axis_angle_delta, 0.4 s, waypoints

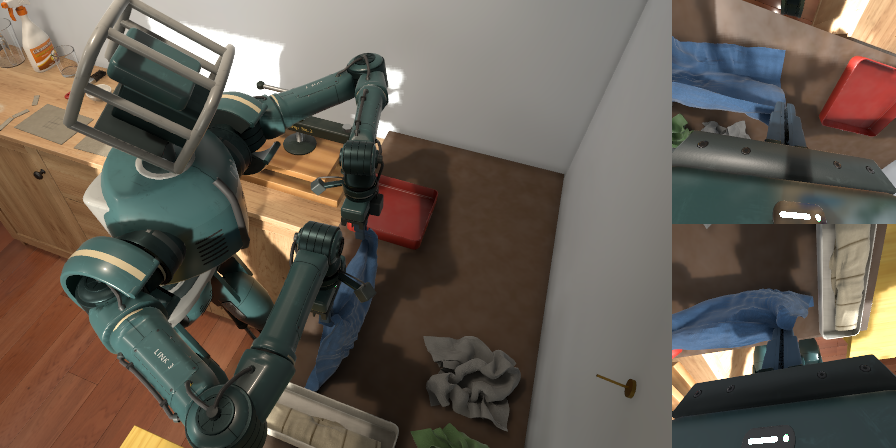R 351 -66 189, 4 0 -100, 1 -100 0, 3. L 353 152 188, 6 1 -100, 0 100 1, 2. Base. Camera 529 -540 1017, -21 63 -75, 95 33 1

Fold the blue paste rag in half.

right position: 3.3 0.1 -2.3; rotation: -0.12 0.99 -0.01 3.3; gripper: 0.1
left position: 3.3 0.2 -2.3; rotation: 0.16 0.99 -0.01 3.4; gripper: 0.3
base: 0.0 0.0 0.0
